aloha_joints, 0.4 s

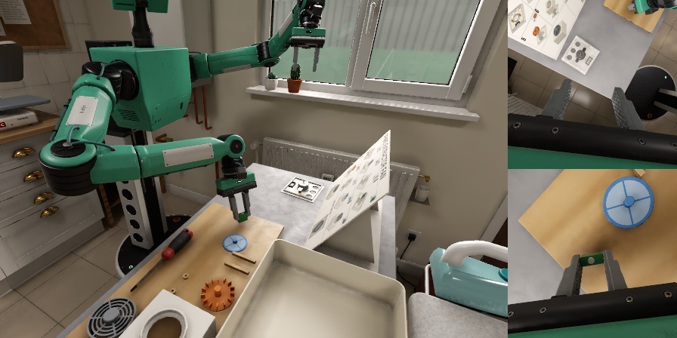R joints 65 54 -79 110 -127 87 97, 587 -316 45, 27 -21 -94, -64 -76 -2, 29. L joints 101 21 -67 72 -79 99 -23, 673 52 433, 6 -37 -93, -98 -19 1, 56. Torso joints 664. Base. Camera 810 -886 525, -28 84 -47, 94 33 3
[1.756, 0.366, -1.164, 1.248, -1.378, 1.725, -0.403, 0.51, 1.140, 0.948, -1.378, 1.923, -2.213, 1.520, 1.685, 0.26, 0.664, 0.000, 0.000, 0.000]

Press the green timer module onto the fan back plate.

[1.756, 0.366, -1.165, 1.246, -1.378, 1.725, -0.405, 0.51, 1.199, 0.854, -1.355, 1.911, -2.178, 1.595, 1.641, 0.00, 0.664, 0.000, 0.000, 0.000]
